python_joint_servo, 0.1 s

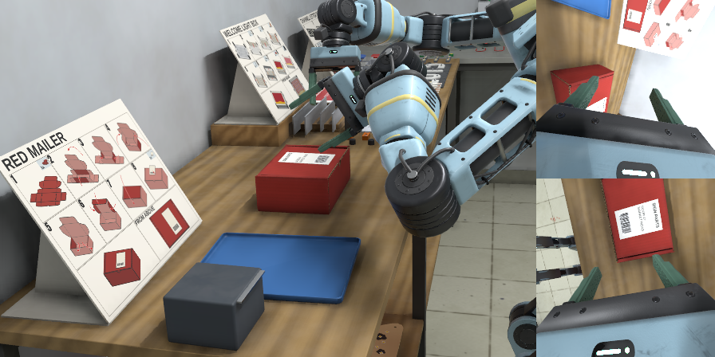R joints 104 36 -65 93 96 -88 -36, 538 -121 189, -3 43 -90, 100 3 -2, 90. L joints 73 37 -49 136 14 -100 -30, 521 170 202, 85 0 -53, 53 1 85, 90. Torso joints 408. Base. Camera 180 1464 541, 30 -90 -31, -95 -30 -6
right.servo_j([1.807, 0.633, -1.129, 1.626, 1.681, -1.538, -0.627])
right.gripper.move(0.090)
left.servo_j([1.275, 0.637, -0.847, 2.382, 0.247, -1.749, -0.528])
left.gripper.move(0.090)
torso.move(0.408)
base.move(0.000, 0.000, 0.000)

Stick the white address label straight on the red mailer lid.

finish()
